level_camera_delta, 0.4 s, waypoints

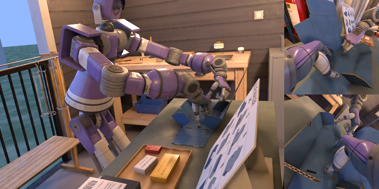R 217 450 1025, 9 99 -7, 59 0 81, 45, tips 14 6 125, 15 88 125, 6 44 73, -10 41 64. L 300 414 1161, -61 74 -29, -43 0 90, 49, tips 15 -3 124, 16 -89 126, 6 -44 74, -10 -40 66. Base. Camera 468, -3 28 96, 99 11 0

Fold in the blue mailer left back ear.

R498512497500500501503t500498500i500501501m500500500r500500500 L502504493500503499501t499500500i500499500m500500500r500500500 B500500500
